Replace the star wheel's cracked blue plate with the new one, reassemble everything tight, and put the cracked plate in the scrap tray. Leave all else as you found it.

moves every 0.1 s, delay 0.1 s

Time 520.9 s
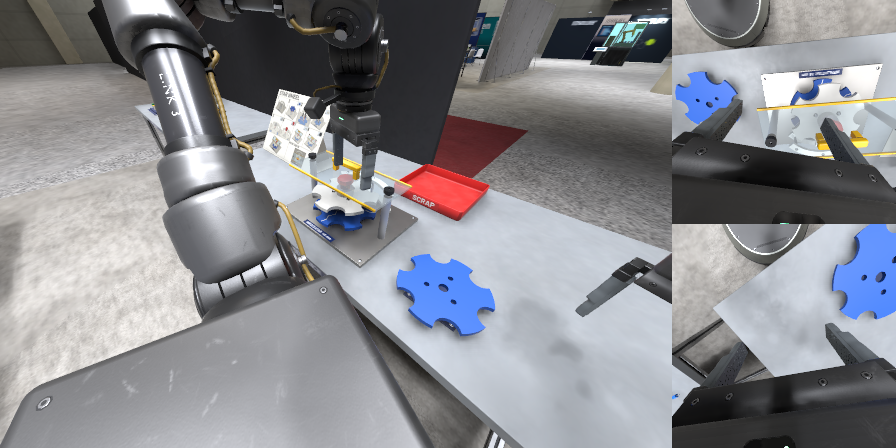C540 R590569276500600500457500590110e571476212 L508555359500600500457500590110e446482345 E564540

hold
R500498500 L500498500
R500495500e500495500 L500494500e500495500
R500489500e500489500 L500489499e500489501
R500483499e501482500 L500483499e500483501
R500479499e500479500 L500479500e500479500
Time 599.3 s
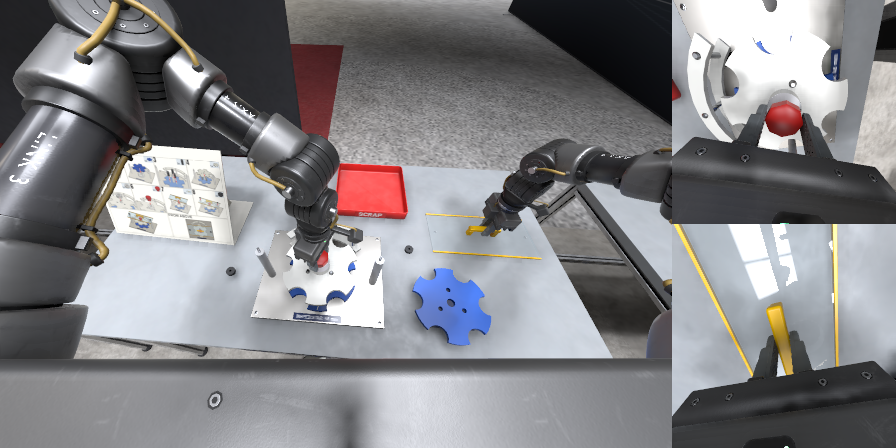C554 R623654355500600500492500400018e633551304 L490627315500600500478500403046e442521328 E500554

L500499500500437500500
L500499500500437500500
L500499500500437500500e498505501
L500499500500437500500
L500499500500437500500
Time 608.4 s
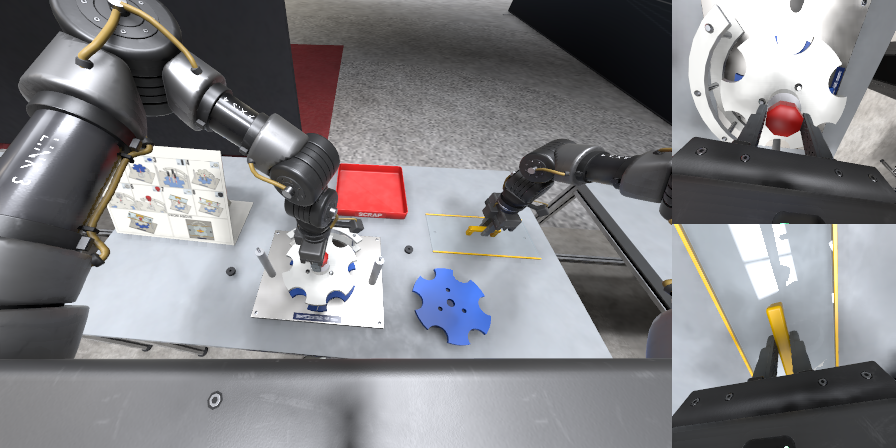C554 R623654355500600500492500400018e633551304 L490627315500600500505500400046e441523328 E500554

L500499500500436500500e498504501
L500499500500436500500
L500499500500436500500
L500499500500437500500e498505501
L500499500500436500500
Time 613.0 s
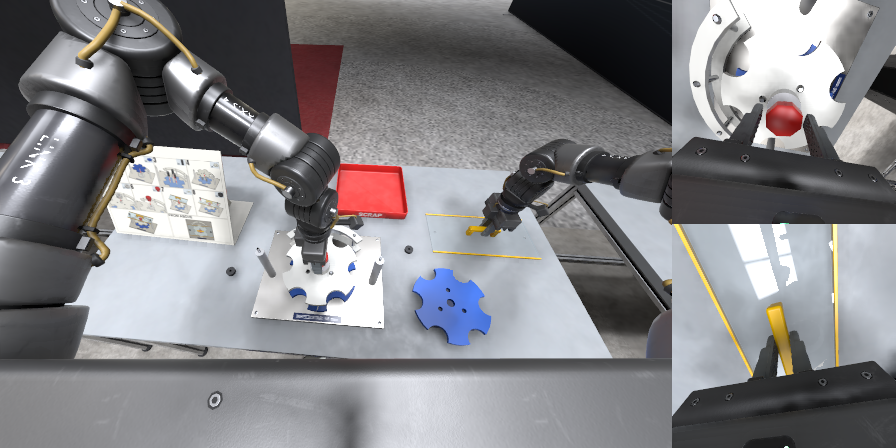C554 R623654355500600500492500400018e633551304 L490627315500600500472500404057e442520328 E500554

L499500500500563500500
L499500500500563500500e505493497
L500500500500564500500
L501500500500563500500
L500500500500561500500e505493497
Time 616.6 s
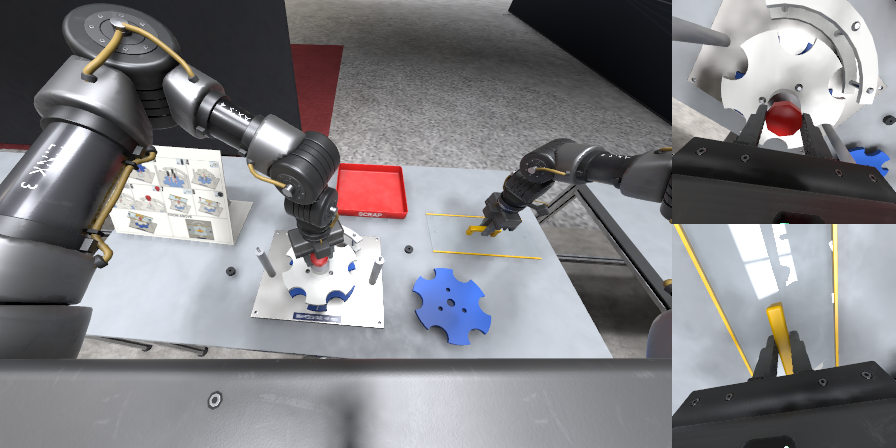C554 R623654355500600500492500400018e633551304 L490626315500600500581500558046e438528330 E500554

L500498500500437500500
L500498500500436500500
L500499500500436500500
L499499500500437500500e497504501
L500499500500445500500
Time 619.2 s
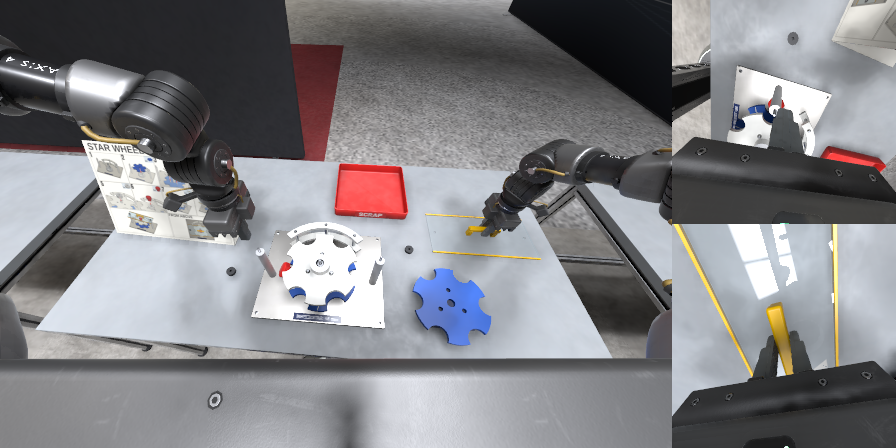C554 R623654355500600500492500400018e633551304 L447609321500600500501500600000e392515315 E500554

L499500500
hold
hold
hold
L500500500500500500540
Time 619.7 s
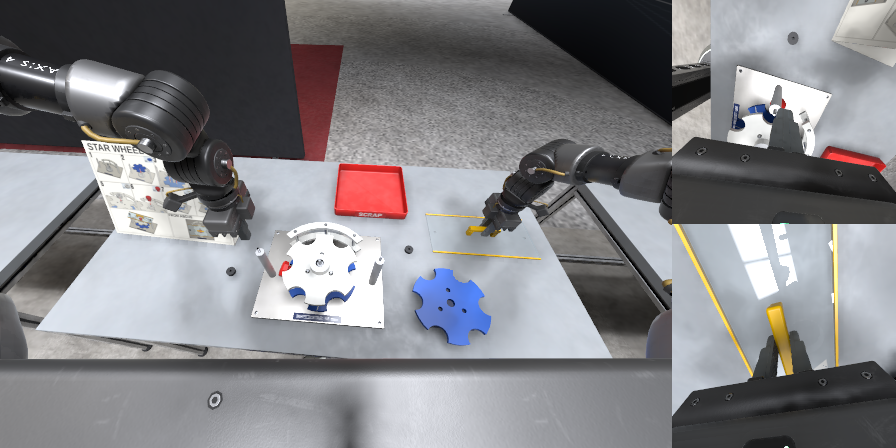C554 R623654355500600500492500400018e633551304 L447609321500600500501500600000e392516315 E500554

L500500500500500500540
L500500500500500500540
L500500500500500500540
L500500500500500500540
L500500500500500500528
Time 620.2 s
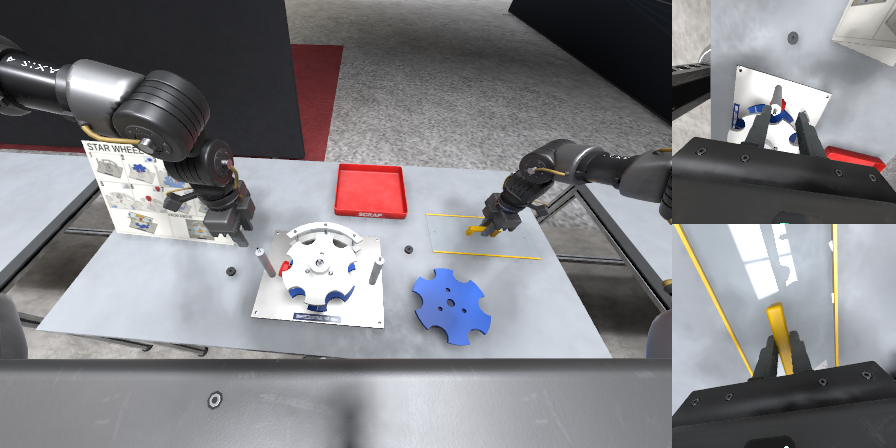C554 R623654355500600500492500400018e633551304 L447609321500600500501500600049e392516315 E500554

hold
hold
L502500499500503500500
L507500498500508500500
L516500497501518500500
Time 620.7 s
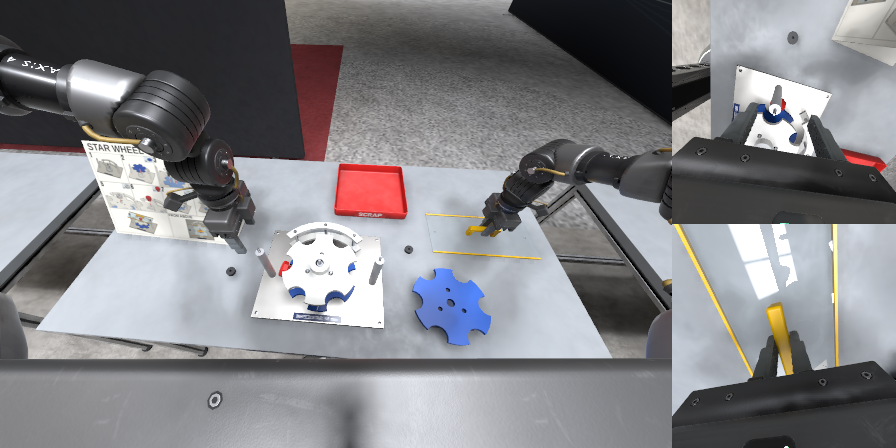C554 R623654355500600500492500400018e633551304 L448609321500600500504500600070e393516316 E500554

L527501496501529500500
L537502495500540500500
L543503494500547500500e545498516
L546505494500550500500e549499515
L546508493500551500500e550503514
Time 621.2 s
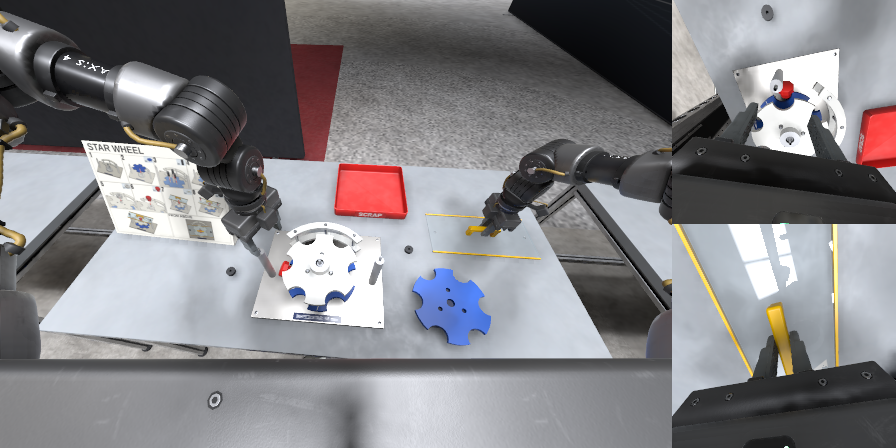C554 R623654355500600500492500400018e633551304 L464611319500600500562500578070e412515323 E500554

L546513493500551500500e550509513
L546519493500551499500e551513511
L540526494500544499500
L530533496500534500500
L517535498500521500500
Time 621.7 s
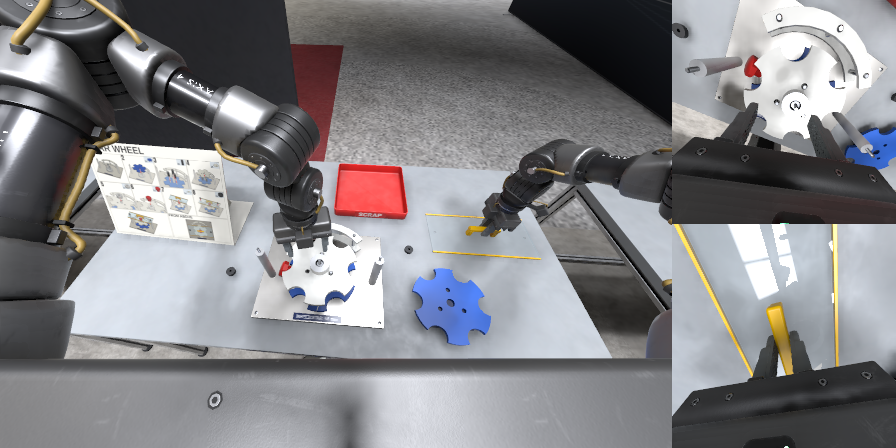C554 R623654355500600500492500400018e632551304 L486620316500600500600500506070e436523329 E500554

L508533499
L501527499501502499500
L499520499
L499512500
L500507500
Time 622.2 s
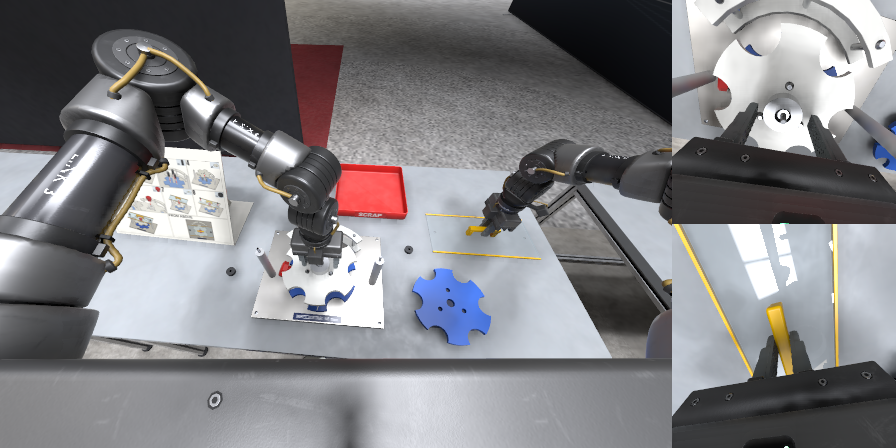C554 R623654355500600500492500400018e633551304 L490634315500600500600500492070e440534331 E500554

L500503501500500500500
hold
L499500500
hold
hold
hold
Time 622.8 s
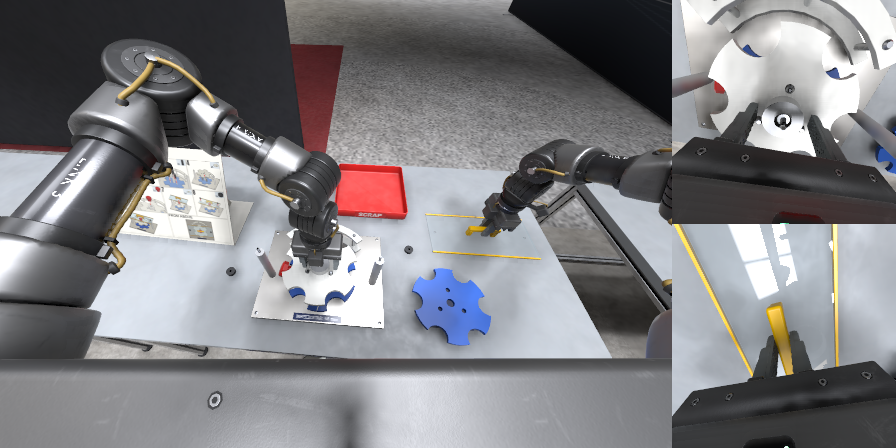C554 R623654355500600500492500400018e633551304 L490636315500600500600500492070e440535331 E500554

R500498500
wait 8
R500499500500500500540 L500500499500500500460
R500499500500500500540 L500500499500500500460
R499499499500500500540 L500500500500500500460
R500500499500500500540
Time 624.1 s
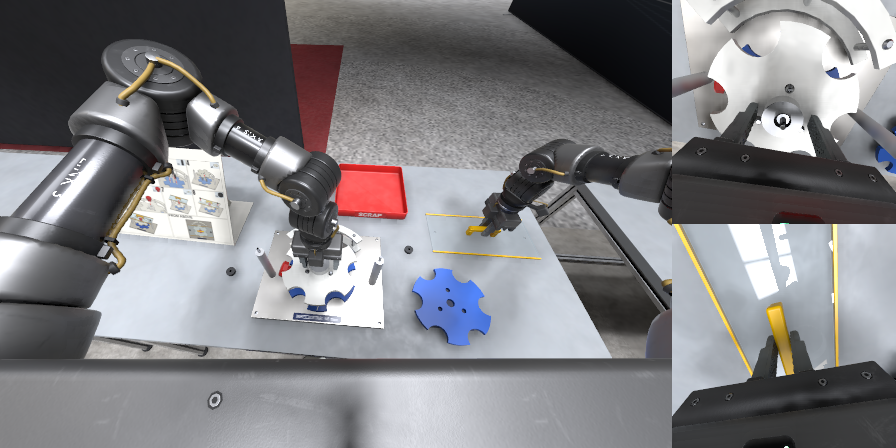C554 R623654355500600500492500400033e633551304 L490636315500600500600500492062e440535331 E500554

R500500499500500500530 L500500500500500500460
R500500500 L500500500500500500490
L500500500500500500490
L500500500500500500490
L500499500
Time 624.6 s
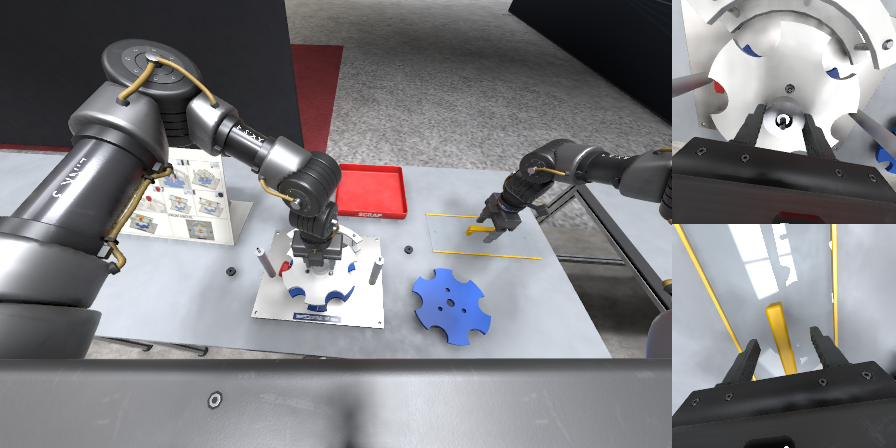C554 R623654355500600500492500400071e633551304 L490636315500600500600500492051e440535331 E500554

R500496499 L499494500
R499489499 L499487500
R496475498500499500500 L499477500
R492463497500497500500 L499469499
R484455493500495500500 L496464499
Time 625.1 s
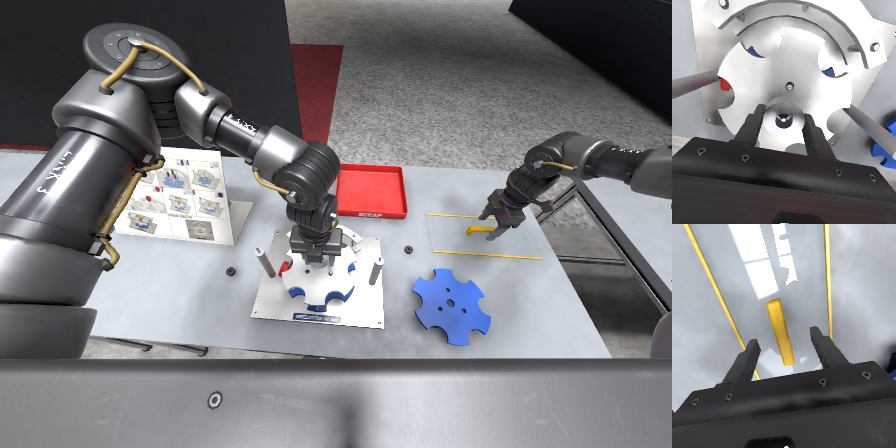C554 R622645354500600500494500400071e635546302 L489627315500600500600500492051e438528329 E500554

R477453489500493500500 L492464500
R469456486500490500500 L477468502
R462461483500487500500e500475496 L461474503e456477491
R456467481499485500500 L449482504e444482489
R453472479499485500500 L444489504e442490487
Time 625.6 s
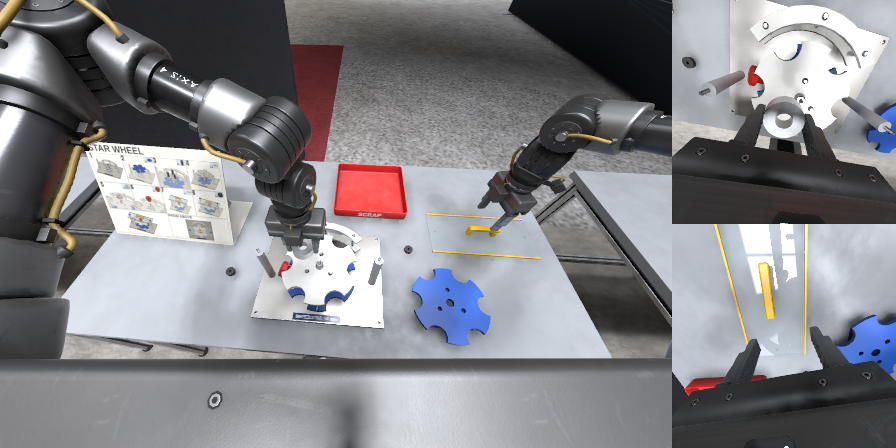C554 R606625347500600501513501401071e636534299 L476613316500600500600500492051e421516325 E500554

R451477478499484500500e489481507 L442494504e440496484
R450481478499484500500e484477511 L442497505e440500481
R449485477499483501500e480479514 L443499505e441503478
R448488476499483501500e478484516 L442500505e443504474
R447490476500483501500e475488519 L442502504e444507470
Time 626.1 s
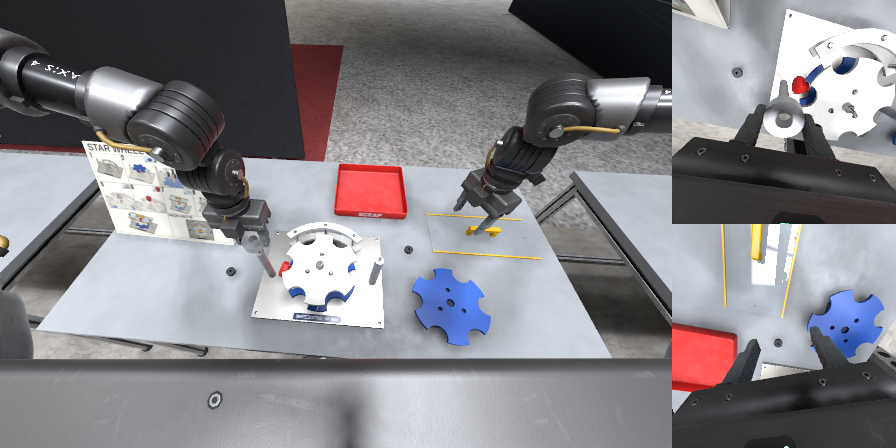C554 R581615336500600500540500408071e628524304 L446611319500600500600500492051e391516315 E500554

R447492477500483500500e470489522 L442504504e446510467
R448493477499483500500e465490523 L443506504e450512466
R448495476499483500500e461491524 L443508505e455514465
R448497477499483501500e458491523 L444511505e459516465
R448498477500482501500 L445513504e465518466
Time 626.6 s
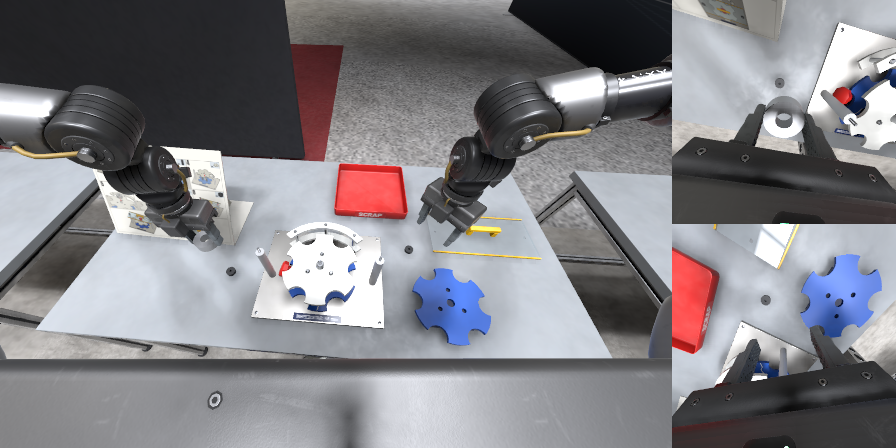C554 R555612324500600500565500424071e610519316 L417615321500600500600500492051e366523297 E500554

R448499476500482500500 L446517504e469519467
R448499476500483500500 L447521504e473520469
R448501476499483501500 L449527504e478521473
R448502476499483501500 L452532504e483520478
R448504476500483500500 L459538504e487526484
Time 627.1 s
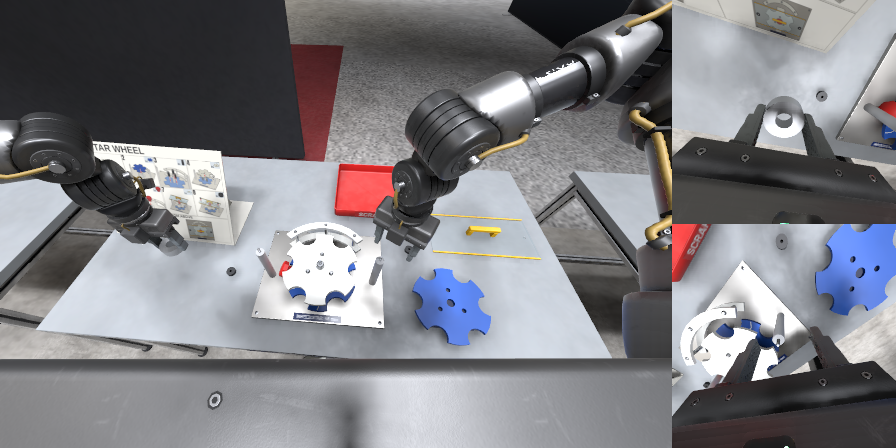C554 R528612312500600500585500448071e582516325 L391627323500600500600500492051e353533282 E500554

R449505477500483500500 L465543504e490530489
R448508477500483501500 L473548502e494535494
R449511477500483501500 L481549502
R451515477500483500500 L491544501
R454520479500484500500 L498535502
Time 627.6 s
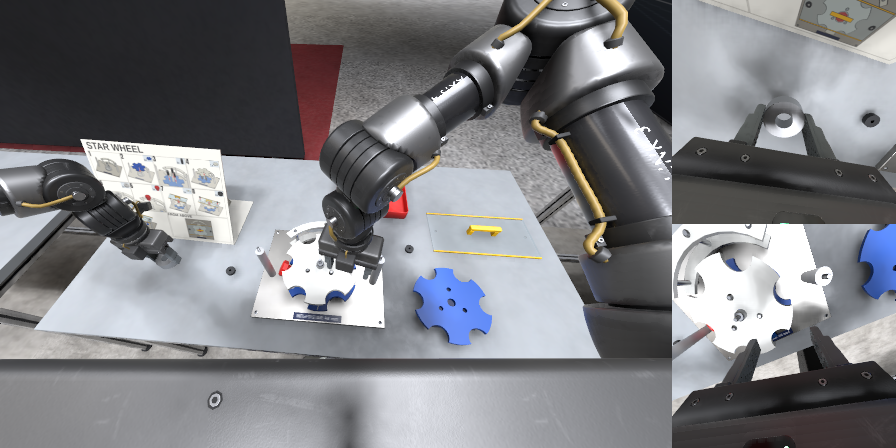C554 R502616300500600500597500476071e550519326 L378650324500600499600500492051e351547280 E500554

R461528482500487501500e453530498 L501525501
R469534486500490501500e463536499 L502518500
R482535492500494501500 L502510500
R492533496 L502506501
R499525499
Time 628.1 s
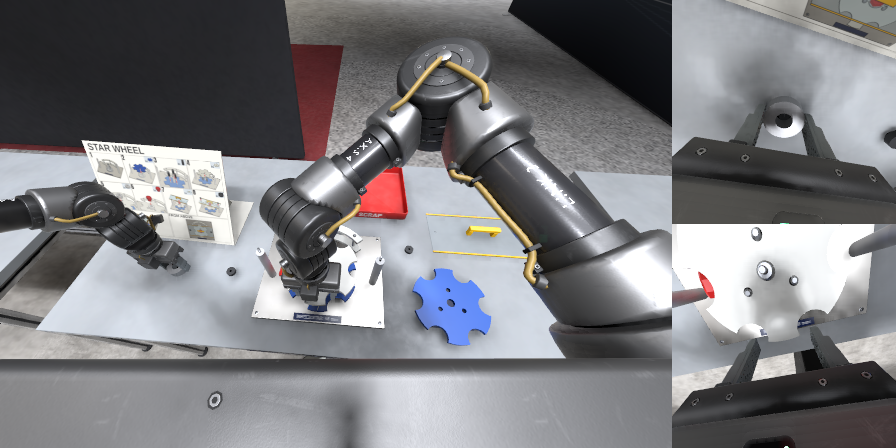C554 R488633294500600500600500491071e533536325 L378659324500600500600500492051e353552283 E500554

R500517500
R500510500
R500506500
hold
hold
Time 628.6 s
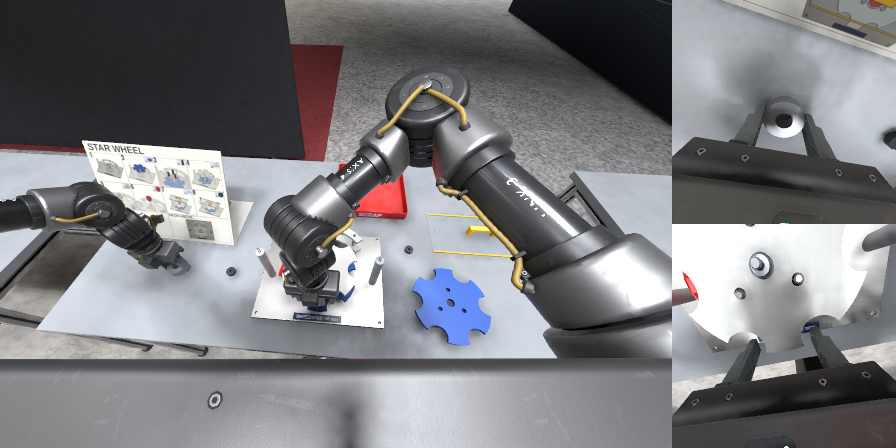C554 R488638294499600500600501491071e532540326 L378659324500600500600500492051e353552283 E500554

hold
R500500500500500500460 L500501500500500500519
R500500500500499500460
R500500500500499500460
R501499500500500500460
R501499501500500500490
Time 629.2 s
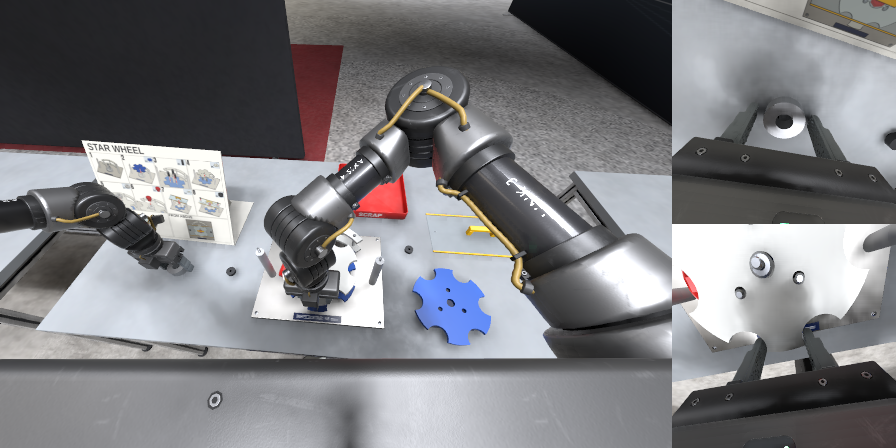C554 R488638294499600500600501492052e532540326 L378660324500600500600500492070e353552283 E500554

R500500501500500500490
R500500500501500500490 L500497500
L500491500
R500497499 L500482500
R500491499 L501472499
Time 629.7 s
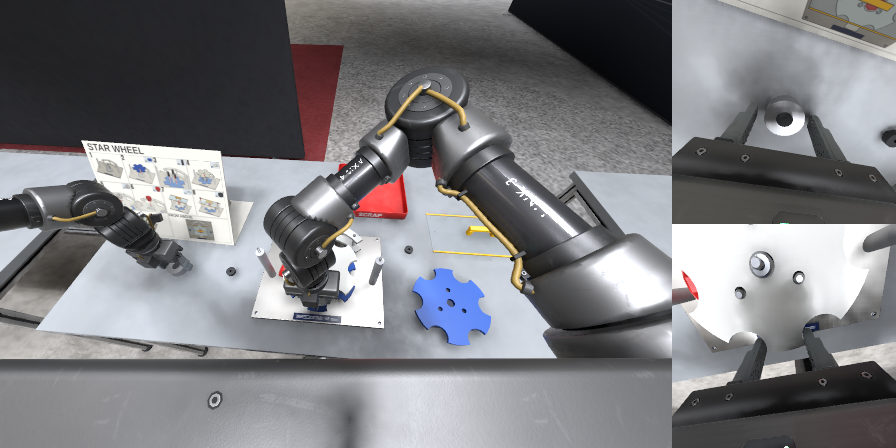C554 R488638293499600500600501492052e532540325 L378656324500600500600500492070e352550282 E500554

R500484500 L504462500
R500479500 L510454500500501500500
R501475500 L518450500500503500500
R501473500 L528452500499504500500
R501472500 L536458500499505500500
